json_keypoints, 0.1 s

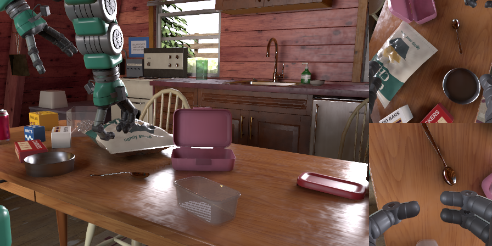R 524 -198 138, 26 2 -96, 96 -14 26, 23, tips 0 -21 129, 12 19 130, -12 19 130. L 582 53 327, 37 -44 -82, -93 -12 -35, 126, tips 0 75 145, 12 -74 147, -12 -74 147. Camera -184 -720 321, 89 42 -17, 43 -90 1
{"right": {"points": [492.6, -200.1, 254.0, 503.6, -194.9, 132.7, 544.6, -201.1, 143.8], "thumb": [0.0, -21.1, 129.1], "index": [11.5, 19.0, 130.1], "middle": [-11.5, 19.0, 130.1]}, "left": {"points": [538.0, 105.3, 425.6, 514.5, 43.7, 301.5, 650.1, 61.8, 352.9], "thumb": [0.0, 75.1, 145.4], "index": [11.5, -74.1, 146.5], "middle": [-11.5, -74.1, 146.5]}}

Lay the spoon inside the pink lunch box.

{"right": {"points": [508.5, -172.3, 225.0, 518.6, -168.7, 103.5, 561.1, -167.6, 115.0], "thumb": [0.0, -21.0, 129.4], "index": [11.5, 20.3, 130.4], "middle": [-11.5, 20.3, 130.4]}, "left": {"points": [538.0, 105.6, 425.6, 514.5, 43.8, 301.6, 650.1, 61.8, 352.9]}}
